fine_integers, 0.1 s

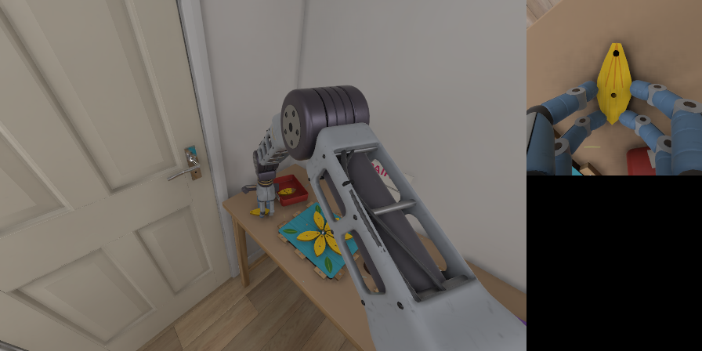R 837 353 14, 0 0 -100, 91 42 0, 32, tips 19 -24 146, 18 24 146, -18 13 146, -18 -17 146. Head 15 37. Camera 278 212 634, 77 21 -60, 26 -97 0
83724,35326,1417,-16881,-26473,-34,3229,1881,-2400,14624,1842,2429,14585,-1842,1272,14562,-1842,-1689,14579,2600,6478

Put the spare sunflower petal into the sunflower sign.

83727,35332,2817,-16893,-26492,-69,1768,1878,-1602,14427,1842,1426,14285,-1842,133,14120,-1842,-584,14210,2605,6478
